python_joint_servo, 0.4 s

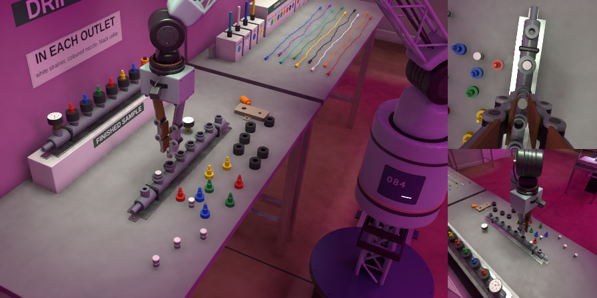R joints 51 38 100 1 42 -52, 524 -613 136, 1 0 -100, 0 -100 0, 17. Torso joints 132. Base. Camera 1437 -4 919, -73 -35 -59, -46 89 4
arm.servo_j([0.896, 0.667, 1.739, 0.015, 0.732, -0.909])
arm.gripper.move(0.017)
torso.move(0.132)
base.move(0.000, 0.000, 0.000)

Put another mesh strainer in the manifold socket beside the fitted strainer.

arm.servo_j([0.894, 0.689, 1.744, 0.004, 0.709, -0.899])
arm.gripper.move(0.014)
